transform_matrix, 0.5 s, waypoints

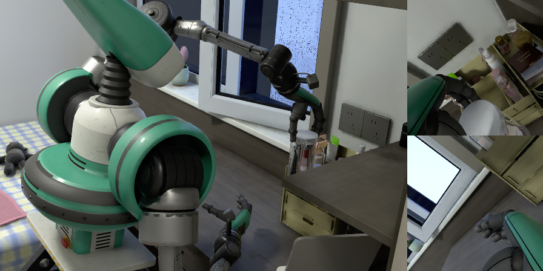R 402 56 101, 13 99 6, 99 -13 2, 95, tips 15 -8 124, 21 102 125, 4 102 125, -13 103 121, -28 101 104. L 523 -103 339, 0 -1 -100, -100 0 0, 60, tips 15 -10 124, 24 -85 126, 6 -85 126, -10 -42 56, -22 -42 51. Base. Camera -363 -890 781, 55 75 -37, 82 -58 3
right matrix: -0.025 0.991 0.133 0.402 -0.053 -0.134 0.990 0.056 0.998 0.018 0.056 0.101; gripper: 0.095; thumb: 0.015 -0.008 0.124; index: 0.021 0.102 0.125; middle: 0.004 0.102 0.125; ring: -0.013 0.103 0.121; little: -0.028 0.101 0.104
left matrix: -0.004 -1.000 0.000 0.523 -1.000 0.004 -0.006 -0.103 0.006 0.000 -1.000 0.339; gripper: 0.060; thumb: 0.015 -0.010 0.124; index: 0.024 -0.085 0.126; middle: 0.006 -0.085 0.126; ring: -0.010 -0.042 0.056; little: -0.022 -0.042 0.051
base: 0.000 0.000 0.000

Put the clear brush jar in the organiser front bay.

right matrix: -0.025 0.991 0.133 0.402 -0.053 -0.134 0.990 0.057 0.998 0.018 0.056 0.101; index: 0.021 0.101 0.125; middle: 0.004 0.101 0.125; ring: -0.013 0.102 0.121; little: -0.028 0.102 0.104
left matrix: -0.004 -1.000 0.002 0.593 -1.000 0.003 -0.011 -0.089 0.011 -0.002 -1.000 0.335; gripper: 0.045; thumb: 0.019 -0.051 0.114; index: 0.022 -0.066 0.124; middle: 0.006 -0.064 0.121; little: -0.021 -0.042 0.051
